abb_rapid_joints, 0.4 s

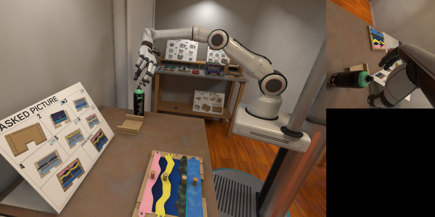R joints -2 53 44 3 123 165, 727 208 234, 26 44 -86, -82 57 5, 94, tips 21 9 177, 30 124 178, 6 124 178, -14 54 84, -30 54 77. Torso joints 530. Base. Camera 219 1039 519, 35 -83 -43, -90 -42 7
MoveAbsJ [-2.5,53.3,44.5,3.3,123.4,165.4], vmax, fine, tool0;
g_MoveTo 93.8;
Set_thumb [21.4,8.7,176.8];
Set_index [30.0,123.8,178.2];
Set_middle [5.8,123.8,177.6];
Set_ring [-13.6,53.6,84.2];
Set_little [-30.2,53.9,76.9];
Set_torso [530.1];
Set_base [0.0,0.0,0.0];

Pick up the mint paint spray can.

MoveAbsJ [-3.3,53.0,49.4,5.9,117.7,166.1], vmax, fine, tool0;
g_MoveTo 93.5;
Set_thumb [21.5,8.4,176.9];
Set_index [30.0,123.7,178.2];
Set_middle [5.8,123.5,177.6];
Set_ring [-13.8,53.7,83.4];
Set_little [-29.5,54.0,77.5];
